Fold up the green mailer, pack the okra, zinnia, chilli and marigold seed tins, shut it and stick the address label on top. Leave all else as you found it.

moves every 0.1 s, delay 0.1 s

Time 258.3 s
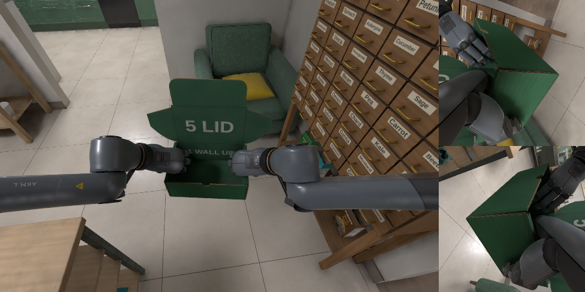C549 R521627340511581558401507509005t518540622i525561624m506561624r486561621e617558279 L467627341494581558400492500005t517463622i525442624m506441624r486442621e379551269 E500549

L499501501 B533501527
B538501530
B541501531
B545502532
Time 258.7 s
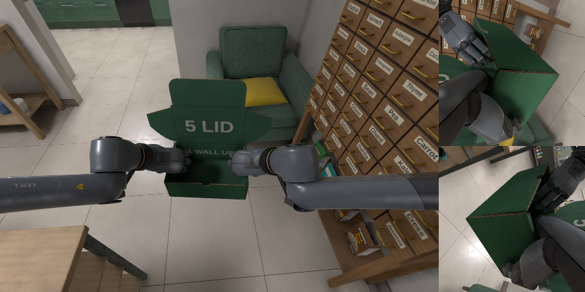C549 R521627340511581558401507509005t518539622i525561624m506561624r486561621e617558283 L467627341493581559400492499005t517463622i525442624m506441624r486442621e378551270 E500549

B548502535
B552502537
B555503537
B559503539
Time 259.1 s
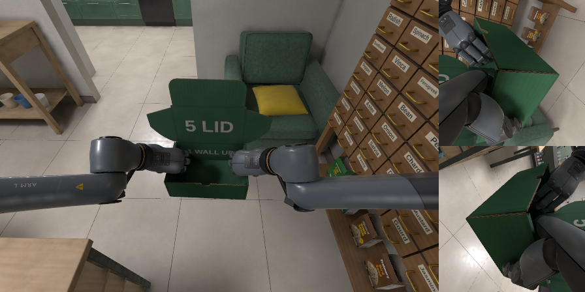C549 R521627340511581558401507509005t518539622i525561624m506561624r486561621e616558285 L467627341493581559400492499005t517463622i525442624m506441624r486442621e378551270 E500549

B561503540
R499500501500500500500 B563503539
R500500500t501514494m500492496 B565504542
L498500500 B567504542
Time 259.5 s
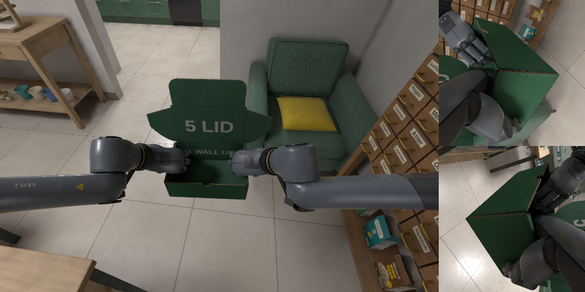C549 R520627340511581558401507509005t518539622i525561624m506561624r486561621e617558279 L467627341493581558400492499005t517463622i524442624m506441624r486442621e378551268 E500549

B571504542
Lt503484494m500504499 B572504542
B573504543
B573504544
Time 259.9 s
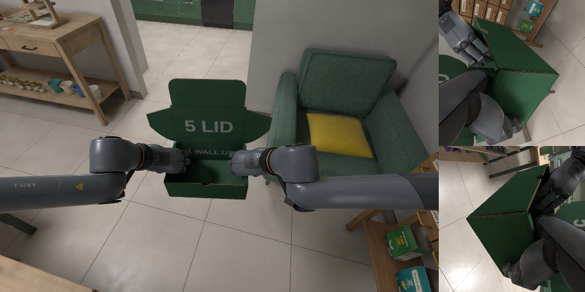C549 R520627340511581558401507508004t517540622i525561624m506561624r486561621e617558280 L466627341493581558400492499005t517463622i525442624m506441624r486442621e378551268 E500549

B576504544
B576504546
B576504546
B576504546
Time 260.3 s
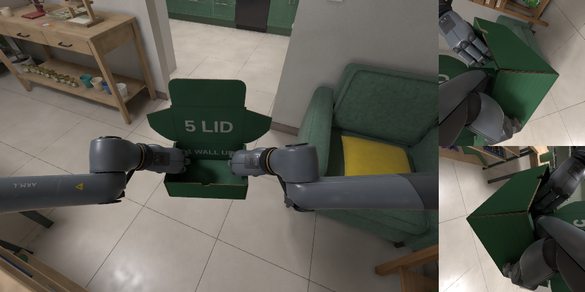C549 R520627340511581558401507508004t517540622i525561624m506561624r486561621e617558279 L466627341493581558400492499005t517463622i525442624m506441624r486442621e378551268 E500549

B576504546
B576504546
B575504546
B575504545
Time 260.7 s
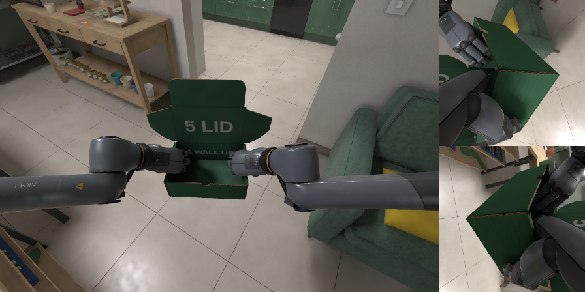C549 R520627340511581558401507508004t517540622i525561624m506561624r486561621e616558285 L466627341493581558400492499005t517463622i525442624m506441624r486442621e377551270 E500549

B574504544
B572503543
B571503541
B569503541
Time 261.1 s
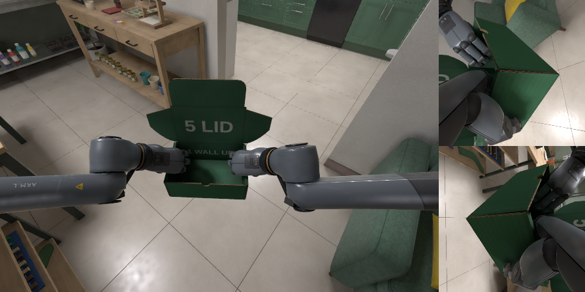C549 R520627340511581558401507508004t517540622i525561624m506561624r486561621e617558279 L466627341493581558400492499005t517463622i525442624m506441624r486442621e378551268 E500549

B567503541
B566503539
B563502536
B561502534
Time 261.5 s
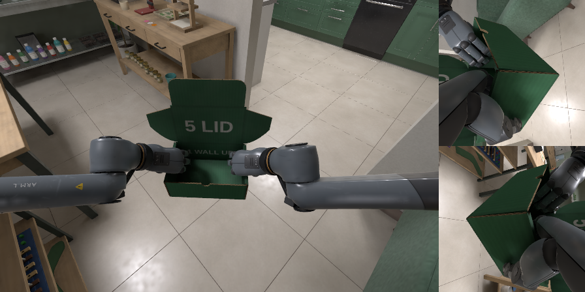C549 R520627340511581558401507508004t517540622i525561624m506561624r486561621e616558284 L466627341493581558400492499005t517463622i525442624m506441624r486442621e378551270 E500549

B557502533
B554502532
L499499499 B551502530
B548501527
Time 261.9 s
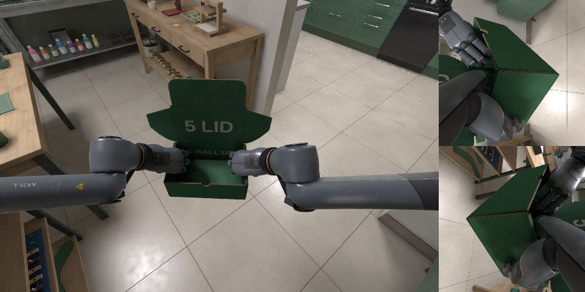C549 R520627340511581558401507508004t517540622i525561624m506561624r486561621e616558283 L466627341493581558400492499005t517463622i525442624m506441624r486442621e378551269 E500549

B544501524
B541501523
B537501522
B534500519
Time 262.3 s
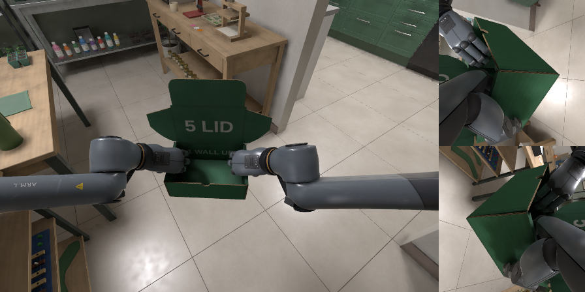C549 R520628339511581558401507508004t517540622i525561624m506561624r486561621e617557279 L466627341493581558400492499005t517463622i525442624m506441624r486442621e379551268 E500549

R501499499 L500499499500500500500 B530500515
B525500514
B521500513
B517500511
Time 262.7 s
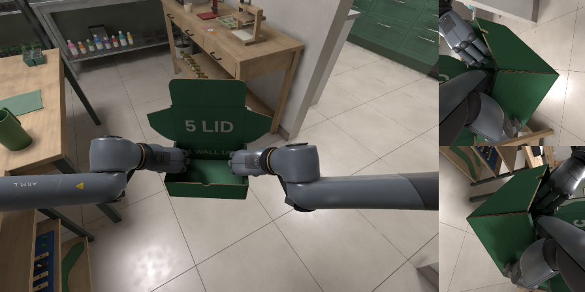C549 R521627339511581558401507509004t517540622i525561624m506561624r486561621e617557279 L467627341494581558400493499005t517463622i525442624m506441624r486442621e379551268 E500549

B513500508
B509500506
B505500504
B501500505
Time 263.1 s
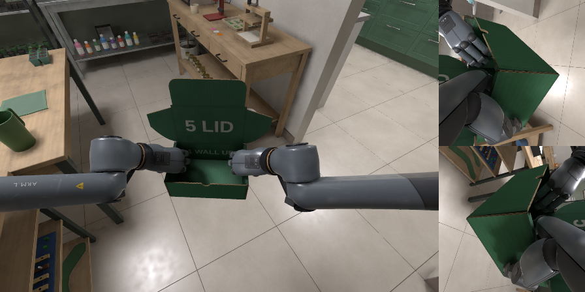C549 R521627340511581558401507509004t517540622i525561624m506561624r486561621e617557279 L467627341494581558400493499005t517463622i525442624m506441624r486442621e379551268 E500549

B500500508
B501500513
L499500500 B503500518
B504500523
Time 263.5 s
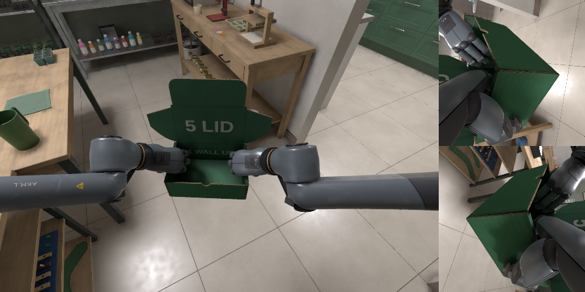C549 R521627340511581558401507509004t517540622i525561624m506561624r486561621e617557280 L467627341493581558400492499005t517463622i525442624m506441624r486442621e379551269 E500549

L498501501 B504500527
R500500500 B505500532
Rt503514495m500491496r500499500 B506500536
B507500541
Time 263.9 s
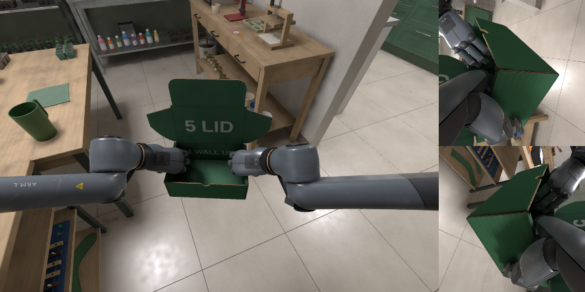C549 R521627340511581558401507508004t517540622i525561624m506561624r486561621e616557281 L467627341494581558400492499005t517463622i525442624m506441624r486442621e378551267 E500549

B507500545
B508500550
R500500500 B509500554
B509500558
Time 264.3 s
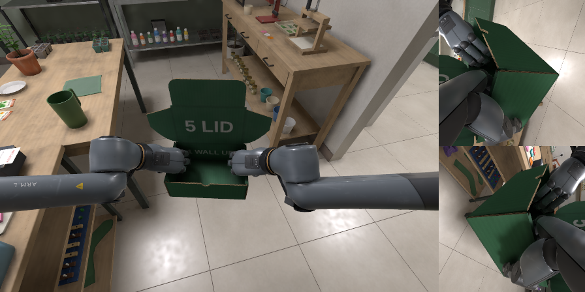C549 R520627340511581558401507508004t518540622i525561624m506561624r486561621e617557279 L467627341494581558400493499005t517463622i525442624m506441624r486442621e379551268 E500549

B510501562
B510501566
L498500500 B511501569
B512501573
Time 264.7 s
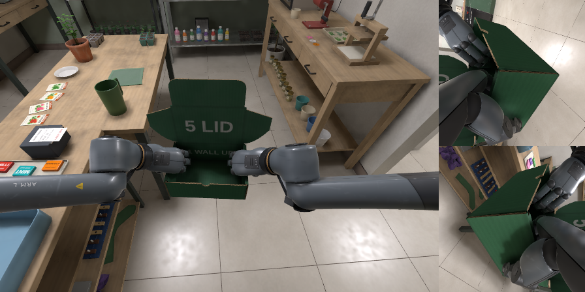C549 R520627340511581558401507509004t518540622i525561624m506561624r486561621e615558283 L466627341494581558400493499005t517463622i525442624m506441624r486442621e377551265 E500549

B512501575
R500500500 B512501578
B513501580
B513501582
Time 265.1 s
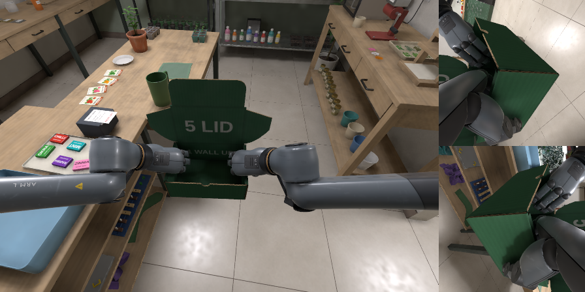C549 R520627340511581558401507508004t518540622i525561624m506561624r486561621e617558279 L466627341494581558400493499005t517463622i525442624m506441624r486442621e379551268 E500549

B513501584
R500500500 B514501585
B514501586
B514501586
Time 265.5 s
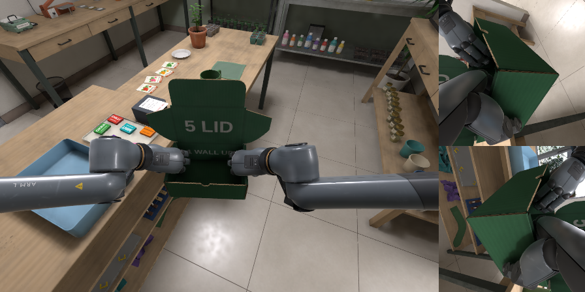C549 R520627340511581558401507509004t518540622i525561624m506561624r486561621e617558279 L466627341494581558400492499005t517463622i525442624m506441624r486442621e378551268 E500549

B514502587
R500499499 L499499499 B514502588
B513502586
B513502585
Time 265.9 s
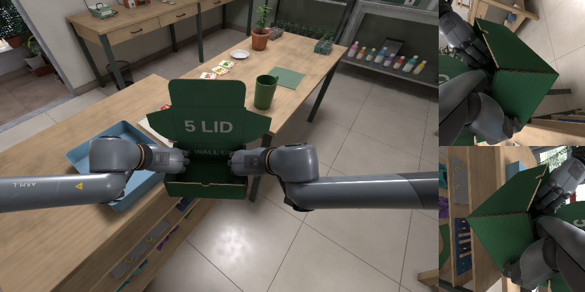C549 R520627340511581558401507509004t518540622i525561624m506561624r486561621e615558284 L466627341494581558400493499005t517463622i525442624m506441624r486442621e377551264 E500549

B514502584
Lt502485495m500505498r500502499 B514502583
B513502582
B512502580
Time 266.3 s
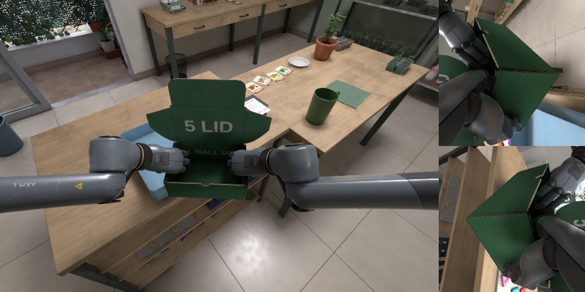C549 R520627340511581558401507509004t518540622i525561624m506561624r486561621e615558284 L466627341494581558400492499005t517463622i525442624m506441624r486442621e377551265 E500549

B512502578
B512502575
B512502573
B511502570
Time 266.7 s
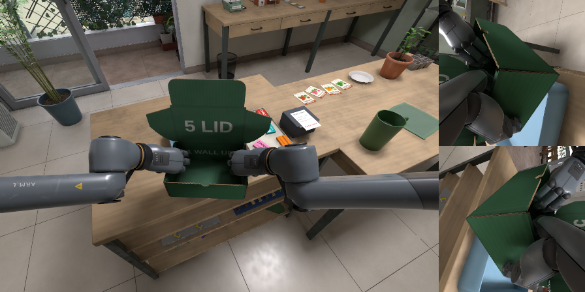C549 R520627340511581558401507509004t518540622i525561624m506561624r486561621e615558284 L466627341494581558400493499005t517463623i525442624m506441624r486441621e377551265 E500549

R501500500 B510502566
B510502563
B509502559
B509502555
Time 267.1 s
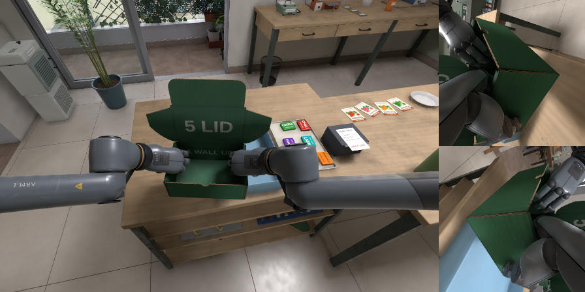C549 R520627340511581558401507509004t518540622i525561624m506561624r486561621e617558279 L466627341494581558400493499005t517463623i525442624m506441624r486441621e379551268 E500549

L500500500 B508502551
B507502548
B506502543
Rt501514495 B505501538
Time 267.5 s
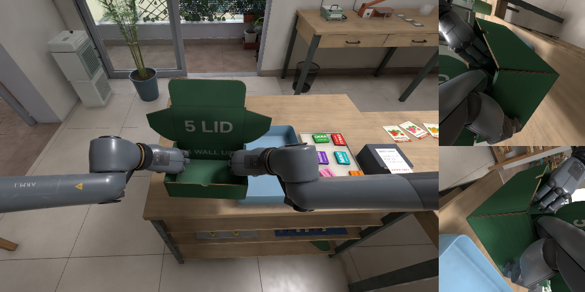C549 R520627340511581558401507509004t518540622i525561624m506561624r486561621e617558279 L466627341494581558400493499005t517463623i525442624m506441624r486441621e379551268 E500549

B505501533
B504501529
R502500500 B503501525
L500500500 B502501518
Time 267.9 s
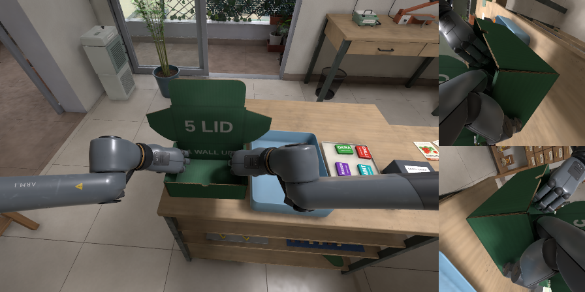C549 R520627340511581558401507509004t517540622i525561624m506561624r486561621e617558279 L466627341494581558400493499005t517463623i525442624m506441624r486441621e379551268 E500549

B502501514
L501499500 B501501508
R502500500
hold
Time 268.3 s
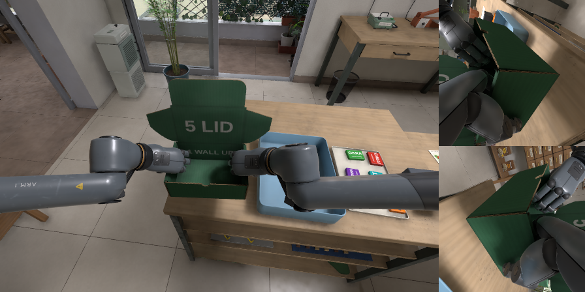C549 R521627340511581558401507509004t517540622i525561624m506561624r486561621e617558279 L467627341494581558400493499005t517463623i525442624m506441624r486441621e379551268 E500549

hold
hold
L499500500
hold
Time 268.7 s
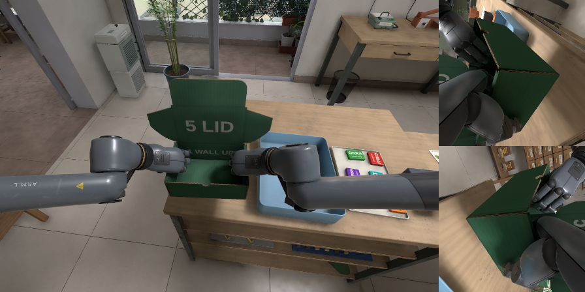C549 R521627340511581558401507509004t517540622i525561624m506561624r486561621e617558279 L467627341494581558400492499005t517463623i525442624m506441624r486441621e379551268 E500549

hold
R496500516500501500500 L496500518500501500500 B500500500
R491500532500502500500 L491501536500502500500
R489503537500503500500 L489504542500502500500
R491509533500503500500 L490508538500502500500r500501500
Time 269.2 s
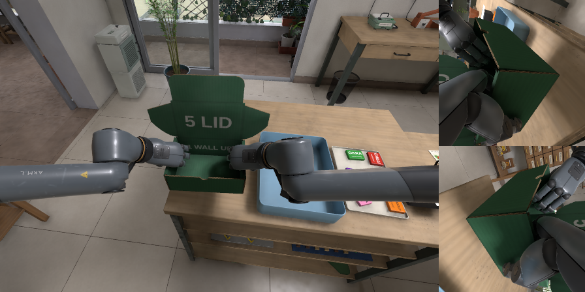C549 R519627347511581558401507510004t517540622i525561624m506561624r486561621e614558284 L465627349494581558400492501005t517463623i525442624m506441624r486441621e380550273 E500549

R494517522 L493517525
R497526511 L497526512
R499534503 L498535503
R500538501 L499539501
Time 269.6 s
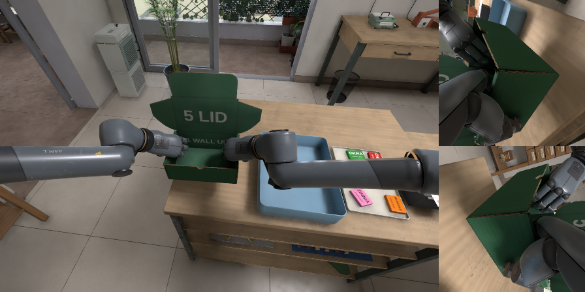C549 R516635356513581557401507512004t517540622i525561624m506561624r486561621e609564289 L462635360496581558400493503005t517463623i525442624m506441624r486441621e385551279 E500549

R500540500 L499540500
R500539500 L499539500
R500531500 L500531499
R500522499 L500522499
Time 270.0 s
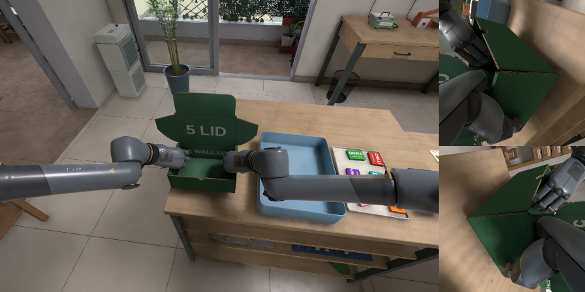C549 R516653356513581557401507512004t517540622i525561624m506561624r486561621e605578287 L462653360496581558400493503005t517463623i525442624m506441624r486441621e387567281 E500549

R500511499 L500511499
Rt502515494
hold
hold
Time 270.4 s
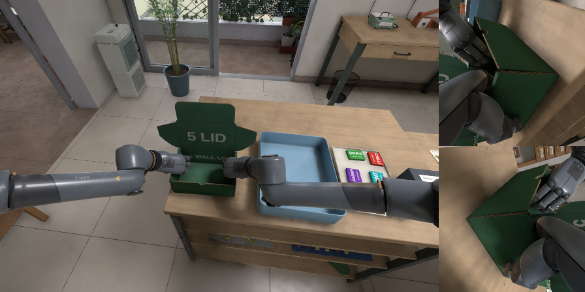C549 R516657357513581558401507512004t517540622i525561624m506561624r486561621e604580287 L462657360496581559400492503005t517463623i525442624m506441624r486441621e388569281 E500549

R500501500 L499501500
R500503500 L499503500
R500505500 L500506500
R500500500 L500500500
hold
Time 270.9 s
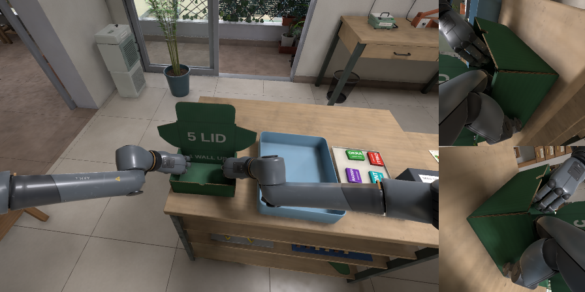C549 R516657357513580558401507512004t517540622i525560624m506560624r486561621e604581287 L462657361496581559400492503004t517463623i524442624m506442624r486441621e388570281 E500549

hold
hold
hold
hold
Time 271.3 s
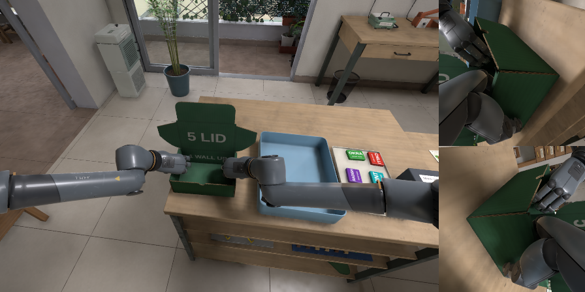C549 R516657357513581558401507512004t517540622i525560624m506560624r486561621e604581287 L462657360495581559400492503005t517463623i524442624m506442624r486441621e388569281 E500549

R500499499 L499502500t502486495i499510496m500504498
R500498499500501500500t502511496i500494498m500493497r500499500 L499503499t501494498i500504499m500502499r500501500
R499498499t501504499i500498500m500498499 L500504499t500501500i500499500m500499500r500499500
R499498499500501500500t500499500i500501500m500501500r500501500 L500505500t500501500i500499500m500499500
